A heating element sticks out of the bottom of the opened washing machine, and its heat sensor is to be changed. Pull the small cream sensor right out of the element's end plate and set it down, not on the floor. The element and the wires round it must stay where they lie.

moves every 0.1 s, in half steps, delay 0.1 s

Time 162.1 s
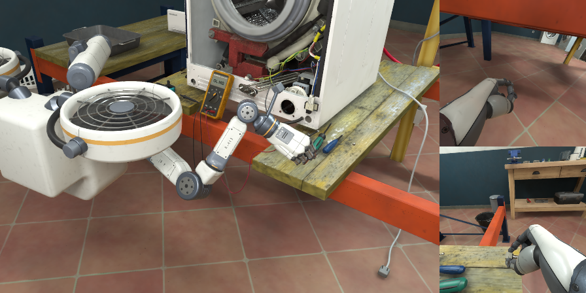C533 R566660484551579535563493423004t513531625i517556626m507545565r490543558l479541553e485678474 L411751603572569491480509402000t533422594i528390622m506460564r490462559l478462555e307703579

R495526547496470516500
R494522534496476514500
R494514522496482509500
R497508511498490504500
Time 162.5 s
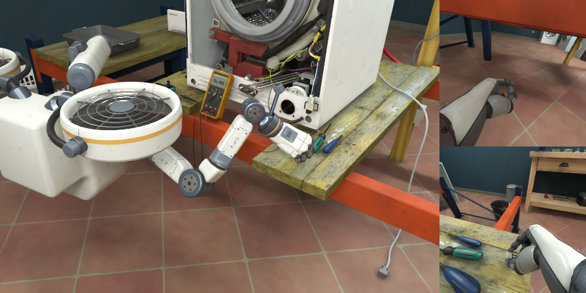C533 R564665492536584541577498436004t513531625i517556626m507545566r490542559l479541553e486677474 L411751603572569491480509402000t533422594i528390622m506460564r490462559l478462555e307703579

hold
R500500500
hold
R500502500
R502512503
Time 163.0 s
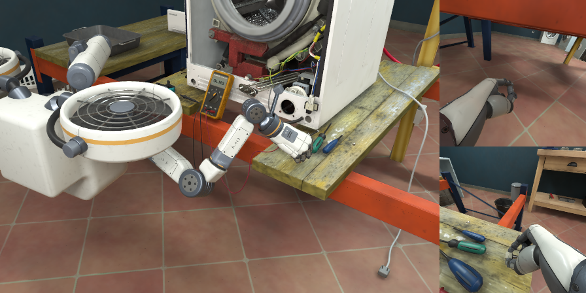C533 R564666494533585541580499440004t513531625i517556626m507545566r490542559l479541553e486677475 L411751603572569491480509402000t533422594i528390622m506460564r490462559l478462555e307703579

R503522505e489506490
R503524505
R503520505
R503518505
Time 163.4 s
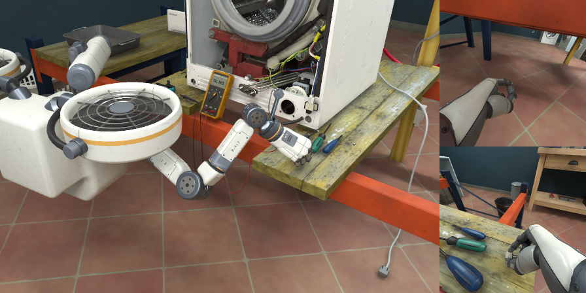C533 R564670495533585541580499440004t513531625i517556626m507545566r490542559l479541553e484678473 L411751603572569491480509402000t533422594i528390622m506460564r490462559l478462555e307703579

R501516502
R501510502
R501508502
hold
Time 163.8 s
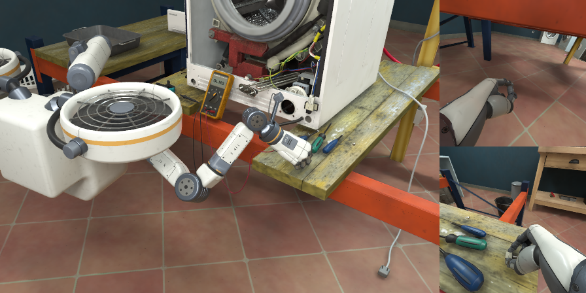C533 R565673495533585541580499440004t513531625i517556626m507545566r490542559l479541553e483680473 L411751603572569491480509402000t533422594i528390622m506460564r490462559l478462555e306703579

Ri501491496
Rt501509498i501489496
Rt501510498i501488496m500500498r500501499l500500499
Rt501508498i501491497
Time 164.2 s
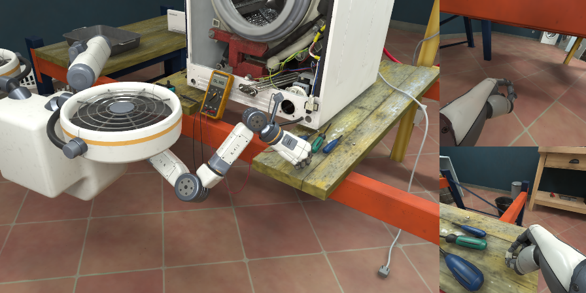C533 R565673495533585542580499440004t513531625i516556626m507545566r490542559l479541553e483680473 L411751603572569491480509402000t533422594i528390622m506460564r490462559l478462555e307703579

Rt500503499i501497499m500500499r500500499
R501502502t500499500i501501500m500500501r500499501l500500501
Rt500497500i500503500
Rt500494500i500505500m500500501
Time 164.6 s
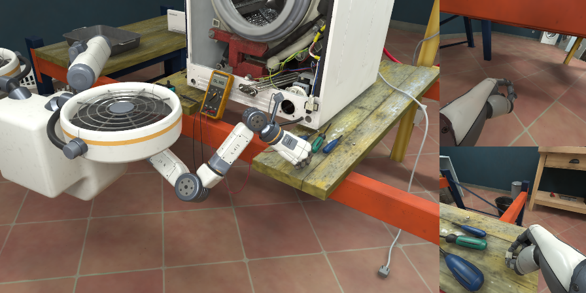C533 R565673495533585542580499440006t513530625i517558626m507545565r490541559l478541553e483680473 L411751603572569491480509402000t533422594i528390622m506460564r490462559l478462555e307703579

Rt501484500i499519499m500500502r500500502l500500502
R500498500t501482499i499517499
R499490498t501485499i499511500m500498505r500500502
R498480497t501495499i499502500m499499507r500500502l500500502
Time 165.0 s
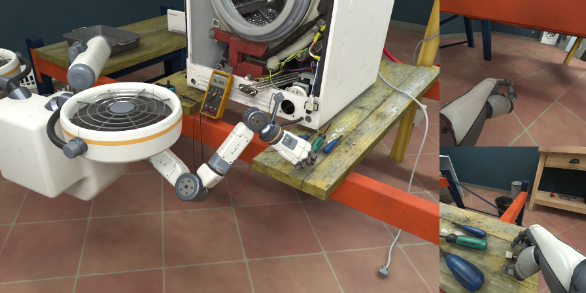C533 R565672495533585541580499440031t515513624i516575625m507544568r490541561l478541555e484680473 L411751603572569491480509402000t533422594i528390622m506460564r490462559l478462555e306703579

R495474491t500505500
R494468485t500507501r500500502
R494466474502508496500r500500502l500500502
R495466464503516494500
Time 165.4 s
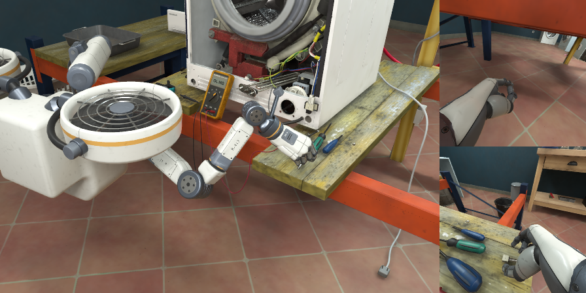C533 R564667493533585541579499439027t515517624i515575625m506543574r490541563l478541557e485678474 L411751603572569491480509402000t533422594i528390622m506460564r490462559l478462555e306703579

R499472459505522488500r500500502
R504476460504526486500r500499502l501498502
R504480460502530485500
R502478460501530483500l501499500e489500490
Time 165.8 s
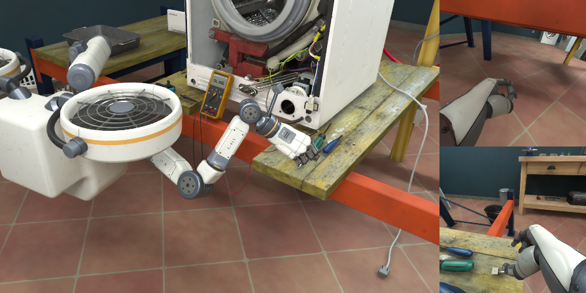C533 R564661484547580536567494426026t515518625i515575625m506543574r490541565l478539559e485678474 L411751603572569491480509402000t533422594i528390622m506460564r490462559l478462555e306703579

R500480456501530483500l501500500
R495480452501530486500
R488484444499530487500
R480486440496530486500
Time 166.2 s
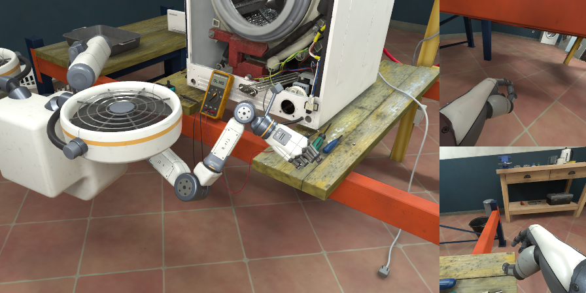C533 R564656473563573524548488413026t515518625i515575625m506543574r490540566l479539560e483679472 L411751603572569491480509402000t533422594i528390622m506460564r490462559l478462555e307703579

R475494434495530487500
R471502436494528490500e472518484
R476506447495522491500
R481506465495514496500
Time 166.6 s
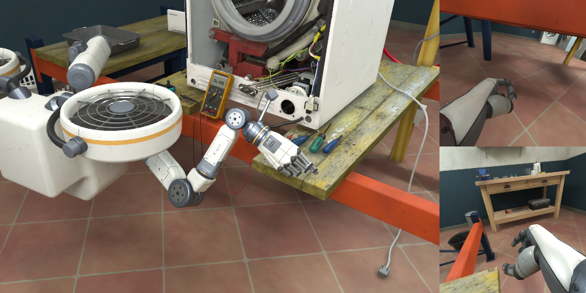C533 R559655458574567505525480405026t515519625i515575625m506543574r490540566l479539560e478683469 L411751603572569491480509402000t533422594i528390622m506460564r490462559l478462555e307703579

R490504483499508498500
hold
hold
hold
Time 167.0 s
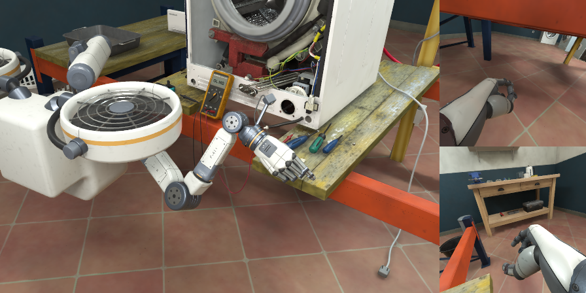C533 R557655456574567502522479405026t515519625i515575625m506543574r490540566l479539560e477684469 L411751603572569491480509402000t533422594i528390622m506460564r490462559l478462555e307703579

hold
hold
hold
hold
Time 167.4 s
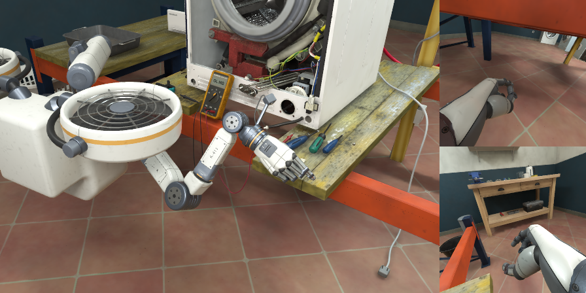C533 R557655456574567502522479405026t515518625i515575625m506543574r490540566l479539560e477684469 L411751603572569491480509402000t533422594i528390622m506460564r490462559l478462555e307703579

hold
hold
hold
hold
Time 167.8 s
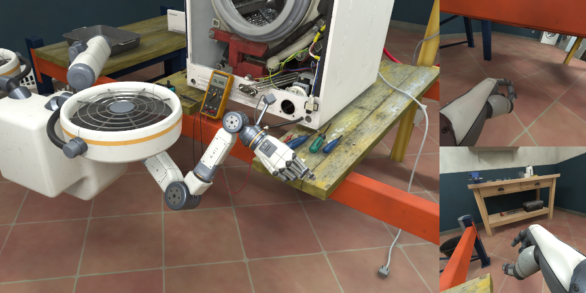C533 R557655456574567502522479405026t515519625i515575625m506543574r490540566l479539560e477684469 L411751603572569491480509402000t533422594i528390622m506460564r490462559l478462555e307703579

done
